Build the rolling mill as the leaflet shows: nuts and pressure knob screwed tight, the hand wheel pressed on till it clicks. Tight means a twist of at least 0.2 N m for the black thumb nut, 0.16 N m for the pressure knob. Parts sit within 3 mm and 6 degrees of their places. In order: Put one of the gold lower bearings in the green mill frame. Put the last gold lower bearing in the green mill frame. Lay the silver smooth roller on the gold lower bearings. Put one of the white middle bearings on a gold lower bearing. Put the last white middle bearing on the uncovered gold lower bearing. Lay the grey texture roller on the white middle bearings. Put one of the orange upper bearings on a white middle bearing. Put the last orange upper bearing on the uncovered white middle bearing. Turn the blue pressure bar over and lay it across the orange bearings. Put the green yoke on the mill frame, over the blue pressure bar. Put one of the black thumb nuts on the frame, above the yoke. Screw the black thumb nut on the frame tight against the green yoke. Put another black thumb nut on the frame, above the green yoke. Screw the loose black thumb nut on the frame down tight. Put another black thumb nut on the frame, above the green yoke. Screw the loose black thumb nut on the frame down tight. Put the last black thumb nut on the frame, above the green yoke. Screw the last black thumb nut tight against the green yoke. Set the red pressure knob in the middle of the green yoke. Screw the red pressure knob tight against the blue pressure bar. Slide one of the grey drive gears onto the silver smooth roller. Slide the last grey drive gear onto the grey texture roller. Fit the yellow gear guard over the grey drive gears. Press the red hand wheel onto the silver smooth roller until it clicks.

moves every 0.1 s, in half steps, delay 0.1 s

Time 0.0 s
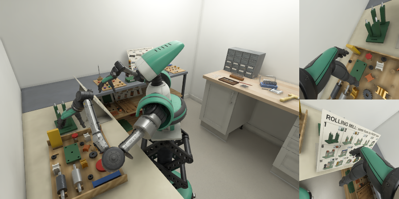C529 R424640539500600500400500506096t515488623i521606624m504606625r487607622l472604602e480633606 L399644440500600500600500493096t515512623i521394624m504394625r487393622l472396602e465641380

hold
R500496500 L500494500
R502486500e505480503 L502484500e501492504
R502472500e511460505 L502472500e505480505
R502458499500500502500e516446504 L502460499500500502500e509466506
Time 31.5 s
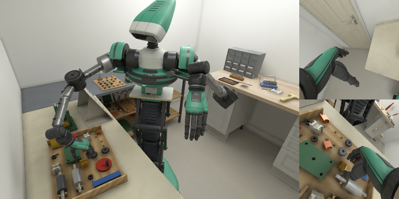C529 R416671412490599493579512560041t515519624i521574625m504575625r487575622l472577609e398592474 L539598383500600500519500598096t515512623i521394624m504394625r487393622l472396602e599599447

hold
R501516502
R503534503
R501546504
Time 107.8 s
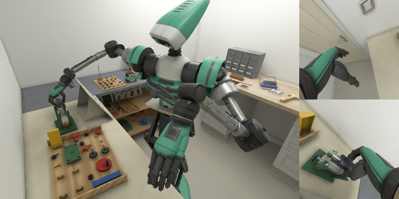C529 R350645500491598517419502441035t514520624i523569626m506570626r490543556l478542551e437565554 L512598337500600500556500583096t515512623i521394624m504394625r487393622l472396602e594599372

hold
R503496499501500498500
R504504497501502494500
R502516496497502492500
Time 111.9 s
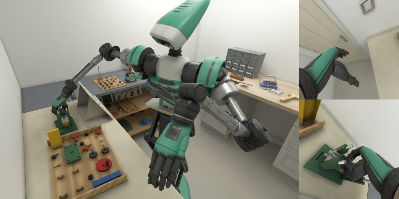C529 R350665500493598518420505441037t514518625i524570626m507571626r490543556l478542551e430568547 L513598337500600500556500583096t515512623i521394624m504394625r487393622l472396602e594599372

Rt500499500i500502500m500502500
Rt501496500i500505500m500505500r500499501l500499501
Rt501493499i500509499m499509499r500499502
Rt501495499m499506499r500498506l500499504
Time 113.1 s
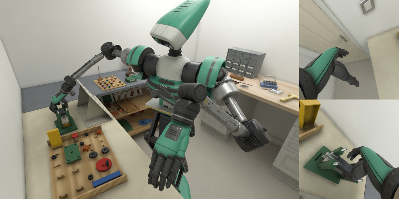C529 R351656500493598518420505441052t515513624i524581625m506580625r490540566l479539559e433566549 L513598337500600500556500583096t515512623i521394624m504394625r487393622l472396602e594599372

R500436500e520498519
R500474500e509506509
Re500502500
hold
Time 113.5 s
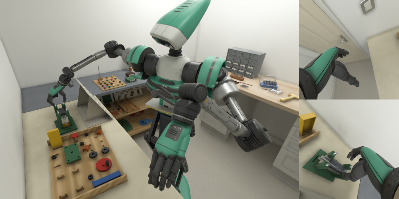C529 R351643499493598518420505441052t515513624i524581625m506580625r490540566l479539559e437565553 L513598337500600500556500583096t515512623i521394624m504394625r487393622l472396602e594599372

hold
hold
hold
hold
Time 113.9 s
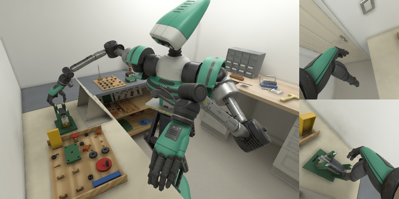C529 R350643500493598518420505441052t515513624i524581625m506580625r490540566l479539559e437565553 L513598337500600500556500583096t515512623i521394624m504394625r487393622l472396602e593599372

hold
R499500502
hold
hold
R500500500
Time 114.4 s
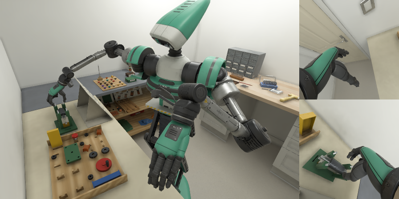C529 R350643500493598518420505441052t515513624i524581625m506580625r490540566l479539559e437565553 L513598337500600500556500583096t515512623i521394624m504394625r487393622l472396602e593599372

hold
R513494486500504500500t500505500i500495500m500495500
R536486462498510499500
R563482435496514498500t500505500i500495500m500495500
R584486414494518499500t500504500i500496500m500496500
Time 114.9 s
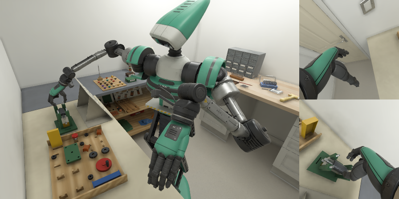C529 R355642495494598517417505444044t515517624i524576626m506576625r490540566l479539559e437564553 L513598337500600500556500583096t515512623i521394624m504394625r487393622l472396602e593599372

R591492409494520499500t500504500e496506498
R585496412495520497500t501516497i499491499m500492498r500500498l500501498e486514489
R581498417493520496500t500501500i500498500m500499500r500499500l501500500e478514481
R580504419493520497500i500501500m500502500l500500501
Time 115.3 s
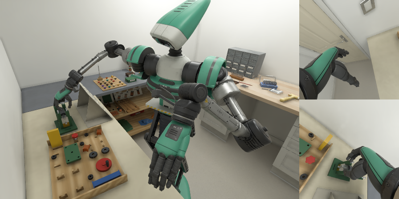C529 R374640476497599514410504456027t516527623i523569625m506569624r490541565l479539558e437564553 L513598337500600500556500583096t515512623i521394624m504394625r487393622l472396602e594599372

R580500419494518499500m500504501r500500501
R580500417494518499500i500502500
R580502419494518499500
R575510423495518497500
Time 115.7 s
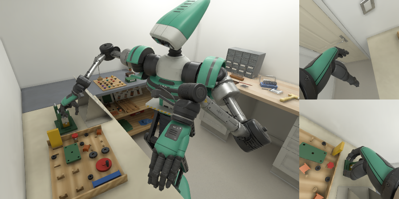C529 R391640459499600509405502469036t515521624i523572625m506573625r490540566l478539560e430567546 L513598337500600500556500583096t515512623i521394624m504394625r487393622l472396602e593599372

R566526432495518497500
R557544443494518499500
R546566456496518500500
R535586466496518500500
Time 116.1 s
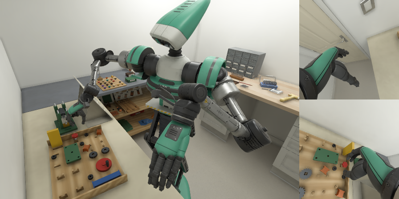C529 R404647446501600505402502482037t515521624i523572625m506573625r490540566l478539560e421573533 L513598337500600500556500583096t515512623i521394624m504394625r487393622l472396602e593599372

R527600473493518501500
R523606480493518501500e486542438
R518586486496514500500e491532451
R509542491
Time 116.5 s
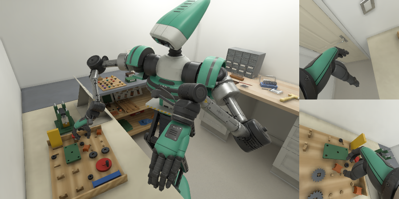C529 R410668441502600501400502495037t515521624i523572625m506573625r490540566l478539560e416582519 L513598337500600500556500583096t515512623i521394624m504394625r487393622l472396602e594599372

hold
hold
hold
hold
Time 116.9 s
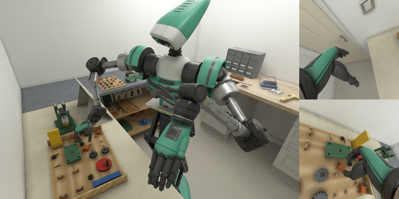C529 R411671440502600501400502496037t515521624i523572625m506573625r490540566l478539560e416584515 L513598337500600500556500583096t515512623i521394624m504394625r487393622l472396602e594599372

R500500500
R499510502t500498500i500502500m500502500
R498526504497500501500
R501538503t500498500
R502544501
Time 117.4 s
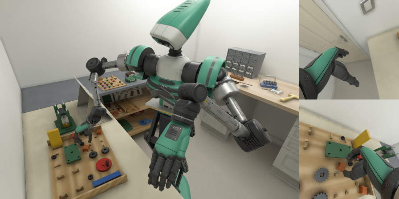C529 R410673440501600500400501496039t515520624i523574625m506574625r490540566l478539560e416585515 L513598337500600500556500583096t515512623i521394624m504394625r487393622l472396602e594599372

R500542500
R499536502
R502524501
hold
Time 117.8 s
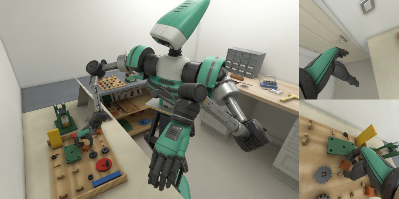C529 R411682440501600499400501496041t515519624i523574625m506575625r490540566l478539560e416589513 L513598337500600500556500583096t515512623i521394624m504394625r487393622l472396602e594599372

hold
hold
Rt500505500i500495500m500495500
hold
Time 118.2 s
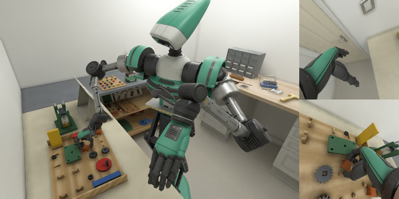C529 R411683441501600499400501496040t515519624i523574625m506575625r490540566l478539560e416589512 L513598337500600500556500583096t515512623i521394624m504394625r487393622l472396602e594599372

Rt500505500i500495500m500495500
Rt500504500i500495500m500495500
Rt500504500i500495500m500495500
Rt500504500i500495500m500495500
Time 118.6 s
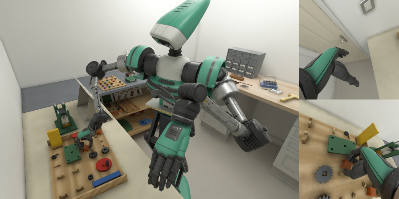C529 R411683440501600499400501496028t515525624i524568626m506568625r490540566l478539560e416589512 L513598337500600500556500583096t515512623i521394624m504394625r487393622l472396602e594599372

Rt500505499i500497499m500498499
Rt502518494i499491497m500492496r500500498l501500498
Rt503531489i498486495m499487494r500500497l501500497
Rt504534486i498483494m499484493r500500497
Ri498482494m499484493r500500497l501500497
Rr500500497
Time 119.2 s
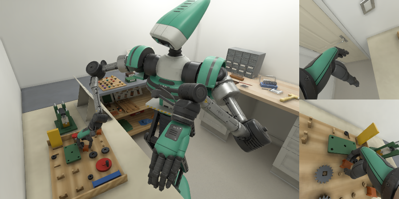C529 R411683441501600499400501496023t515528624i524566625m506566625r490540563l479539557e416589512 L513598337500600500556500583096t515512623i521394624m504394625r487393622l472396602e594599372

R500494500i497482494r500500497l500500498
R500486500r500500497l500500498
R500468500
R500446500r500501497l500501498
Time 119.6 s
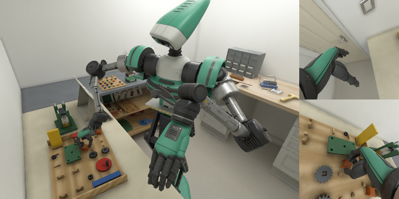C529 R411681441501600499400501496023t515528624i524566625m506566625r490540560l479539554e416589513 L513598337500600500556500583096t515512623i521394624m504394625r487393622l472396602e594599372

R500446500
R498468499
R500490500r500501499l500501499
hold
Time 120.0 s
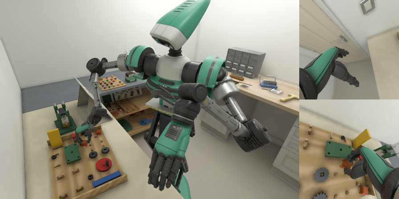C529 R411673441501600499400501496023t515528624i524566625m506566625r490541557l479540552e416586516 L513598337500600500556500583096t515512623i521394624m504394625r487393622l472396602e594599372

hold
Rr499501499l500501499
hold
R486488515500508500500
R458472540500522500500
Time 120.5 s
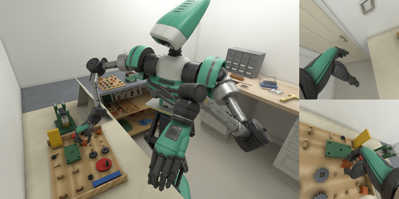C529 R410673441501600499400501496023t515528624i524566625m506566625r490542556l478542551e416585516 L513598337500600500556500583096t515512623i521394624m504394625r487393622l472396602e594599372

R437458561500534500500
R430454571500538500500
R427450571499538502500
R424450574499540502500
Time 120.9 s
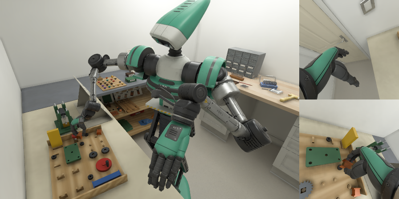C529 R399666451501600499401501517023t515528624i524566625m506566625r490542556l478542551e418580524 L513598337500600500556500583096t515512623i521394624m504394625r487393622l472396602e594599372

R424450574500540500500
R427450571500540500500
R427450571500540500500
R424450574500540500500
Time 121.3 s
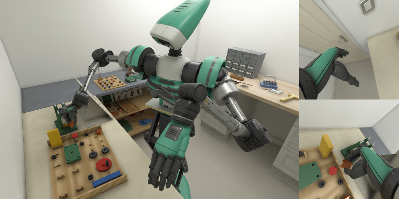C529 R383656466500600498410501544023t515528624i524566625m506566625r490542556l478542551e421574533 L513598337500600500556500583096t515512623i521394624m504394625r487393622l472396602e594599372

R424450574500540500500
R428450570500538500500
R436460562500534500500
R444472555501532503500
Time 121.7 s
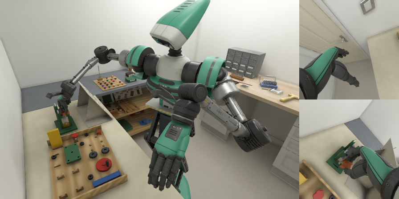C529 R367646481500600498427502568023t515528624i524566625m506566625r490542556l478542551e423570537 L513598337500600500556500583096t515512623i521394624m504394625r487393622l472396602e594599372

R460484541501522503500
R481494520502510501500
R496498505
hold
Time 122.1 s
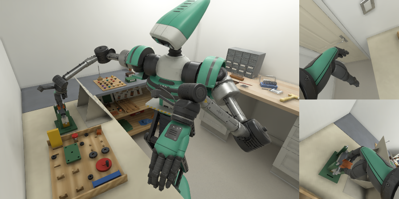C529 R358642490500600498439501579023t515528624i524566625m506566625r490542556l478542551e423570537 L513598337500600500556500583096t515512623i521394624m504394625r487393622l472396602e594599372

hold
hold
R503508499499500502500
R503520499
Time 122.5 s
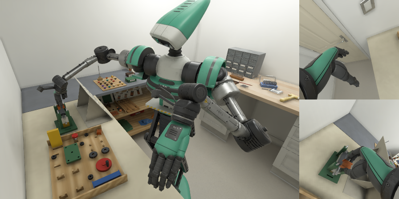C529 R358642490499600499439501579023t515528624i524566625m506566625r490542556l478542551e423570537 L513598337500600500556500583096t515512623i521394624m504394625r487393622l472396602e594599372

R502530501
R502534501
R500528500
R500520500
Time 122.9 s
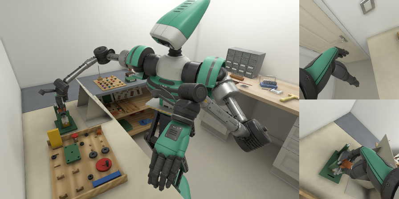C529 R359648490499600498439501579023t515528624i524566625m506566625r490542556l478542551e423571536 L513598337500600500556500583096t515512623i521394624m504394625r487393622l472396602e594599372

R500514500
R502510501t503532487m500484494r500501499
R500506500
hold
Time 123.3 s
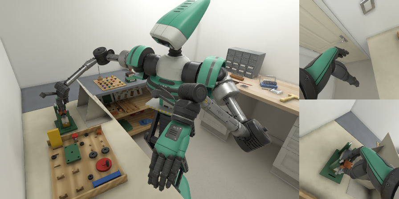C529 R359652490499600498439501579023t515528624i524566625m506566625r490542556l478542551e422572535 L513598337500600500556500583096t515512623i521394624m504394625r487393622l472396602e594599372

hold
R500498500
hold
R500504500495500496500
R499510502490500493500
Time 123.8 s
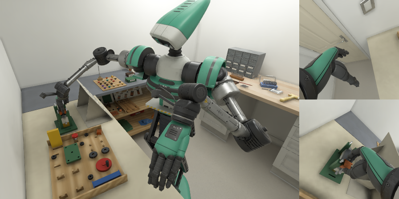C529 R359652490499600498439501579023t515528624i524566625m507566625r490543556l478542551e422572535 L513598337500600500556500583096t515512623i521394624m504394625r487393622l472396602e594599372

R500514500
R501516498502500501500
R501512498
hold
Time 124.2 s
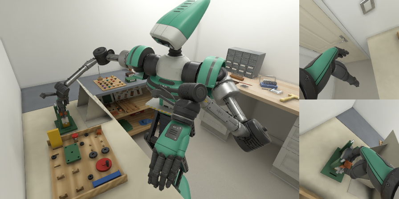C529 R359655490501600495439505579023t515528624i524566625m507566625r490543556l478542551e422572535 L513598337500600500556500583096t515512623i521394624m504394625r487393622l472396602e594599372

hold
hold
Rt501517495i499490497m499492497
R500496500500498500500t499500500i500499500m500499500
R501488498503498504500t500499500i500501500m500501500
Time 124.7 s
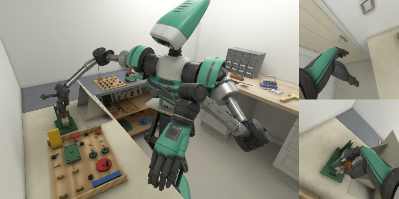C529 R359656490501600496439504579023t515528624i524566625m506566625r490543556l478542551e422573534 L513598337500600500556500583096t515512623i521394624m504394625r487393622l472396602e594599372

R501472498505500504500t500499500i500502500m500502500
R503450499505502504500t500499500i500502500m500502500
R502436501t500494500i500507500m500507500r500499502l500500502
R500452500t500493500i500507500m500507500r500498506l501498505
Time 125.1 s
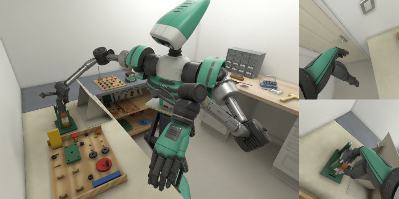C529 R359650489498600498439500579027t515526624i524568625m506568625r490543556l478542551e422572535 L513598337500600500556500583096t515512623i521394624m504394625r487393622l472396602e594599372

R499480502r500499504l501497505
Rr500499506l501498505
Rr500499505l500500503
Rl500500502
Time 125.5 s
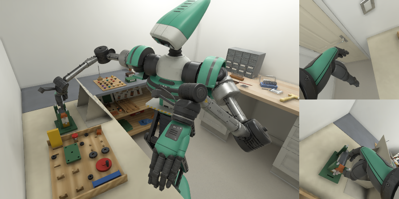C529 R359644490498600499439500579040t515519624i524575625m506575625r490541561l479539556e423570537 L513598337500600500556500583096t515512623i521394624m504394625r487393622l472396602e594599372

Rr500500502l500500502
R500496500r500500501
R500476500
R500452500
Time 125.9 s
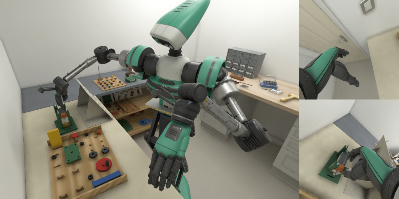C529 R359643490498600499439500579041t515519624i524575625m506575625r490540566l478539559e423570537 L513598337500600500556500583096t515512623i521394624m504394625r487393622l472396602e594599372

R500440500
R500444500
R502466501
R500486500
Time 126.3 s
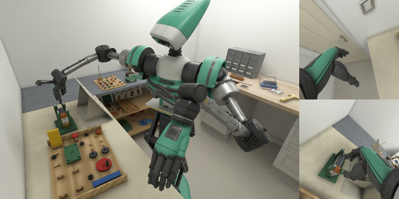C529 R359632490498600499439500579041t515519624i524575625m506575625r490540566l478539559e424569539 L513598337500600500556500583096t515512623i521394624m504394625r487393622l472396602e594599372

hold
hold
hold
hold
B499499500
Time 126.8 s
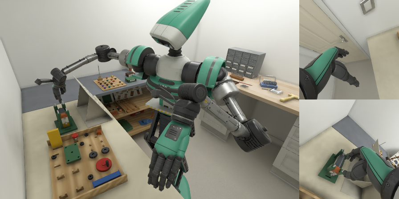C529 R358631490498600499439500579041t515519624i524575625m506575625r490540566l478539559e424568539 L513598337500600500556500583096t515512623i521394624m504394625r487393622l472396602e594599372

B497494500
B494486501
B491478501
B489472501
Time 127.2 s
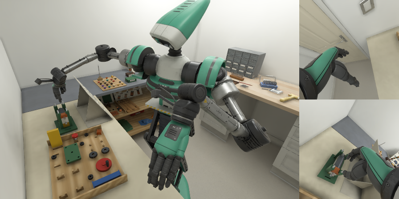C529 R358631491498600499439499579041t515519624i524575625m506575625r490540566l478539559e423569541 L512598338500600500556500583096t515512623i521394624m504394625r487393622l472396602e592599375

B486467502
B484462502
R502500501 B483460502
B483459502
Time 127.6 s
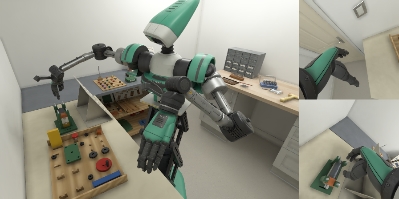C529 R349632503498600499439500579041t515519624i524575625m506575625r490540566l478539559e414569553 L504598351500600500555500583096t515512623i521394624m504394625r487393622l472396602e584599387

B483459502
B483460502
B484463502
B486467502
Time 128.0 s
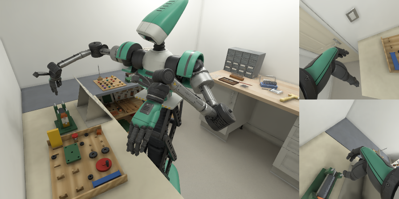C529 R338632518498600499438500579041t515519624i524575625m506575625r490540566l478539559e403568567 L494598367500600500555500584096t515512623i521394624m504394625r487393622l472396602e575599403

B489473501
B492480501
B495488500
hold
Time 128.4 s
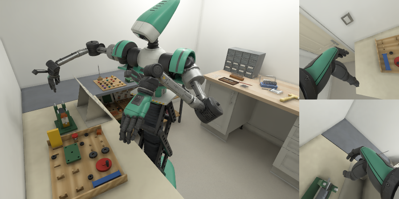C529 R331632528498600499438500578041t515519624i524575625m506575625r490540566l478539559e396568577 L487597378500600500554500584096t515512623i521394624m504394625r487393622l472396602e568599413

hold
hold
hold
hold
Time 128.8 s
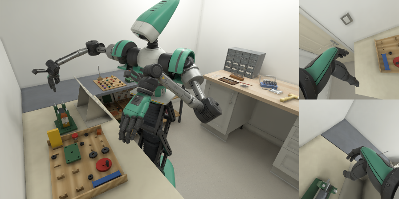C529 R331631528498600499438500578041t515519624i524575625m506575625r490540566l478539559e395568579 L487598378500600500554500584096t515512623i521394624m504394625r487393622l472396602e567599414

R501500498
R518490473500492500500
R538482443500484500500
R561482419500476500500
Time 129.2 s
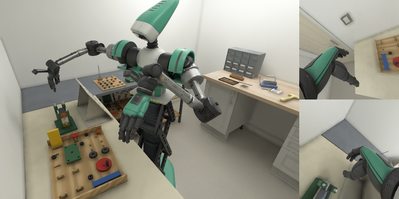C529 R332631526498600499436500577041t515519624i524575625m506575625r490540566l478539559e395569578 L486598378500600500554500584096t515512623i521394624m504394625r487393622l472396602e567599414

R579490410501472498500
R584496414501472498500
R581500420501474498500
R581500429501474498500
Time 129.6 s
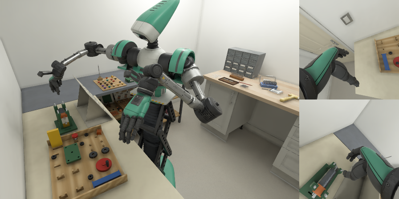C529 R347628509498600499423499564041t515519624i524575625m506575625r490540566l478539559e393570574 L487598378500600500554500584096t515512623i521394624m504394625r487393622l472396602e567599414

R586500436499474497500
R591500445499474497500
R596500452501476498500
R600500461501476498500
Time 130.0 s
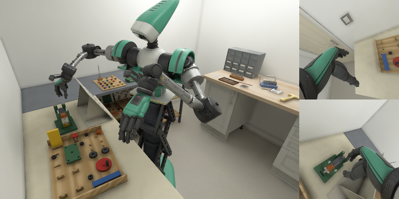C529 R365628495499600499412500548041t515519624i524575625m506575625r490540566l478539559e390573569 L487598378500600500554500584096t515512623i521394624m504394625r487393622l472396602e567599414

R601500464501474498500
R603500465501474498500
R602502466501476498500e485516454
R594512469501476498500
